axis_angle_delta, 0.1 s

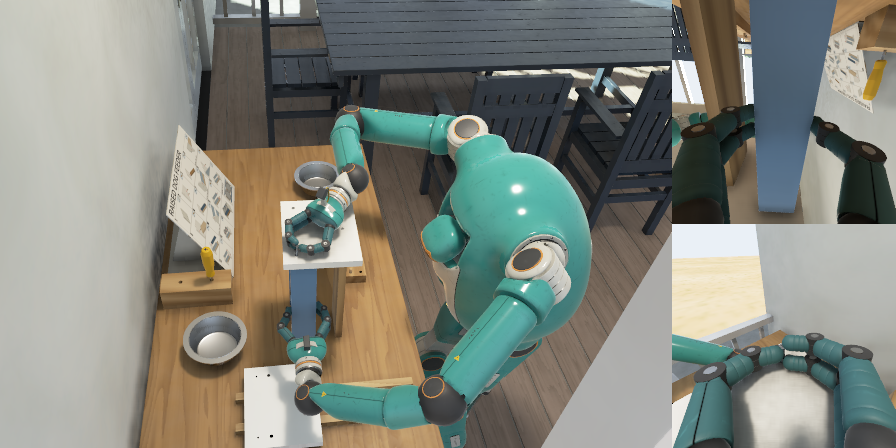R 513 75 380, 65 73 -21, 75 -66 3, 0, tips 0 -9 130, 12 7 131, -12 6 131. L 498 83 172, -2 -100 1, 100 -2 -2, 53, tips 0 34 145, 12 -35 146, -12 -36 146. Base. Camera 576 954 1283, -12 -72 -68, -99 13 4

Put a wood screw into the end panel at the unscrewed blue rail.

right position: 0.0 0.0 0.0; gripper: 0.2; thumb: 0.0 -0.2 0.0; index: 0.0 0.2 0.0; middle: 0.0 0.3 0.0
left position: 0.0 0.0 -0.1; rotation: 0.31 0.94 0.11 0.2; gripper: 3.8; thumb: 0.0 -4.0 -1.6; index: 0.0 3.2 -1.0; middle: 0.0 3.4 -1.2
base: 0.0 0.0 0.0
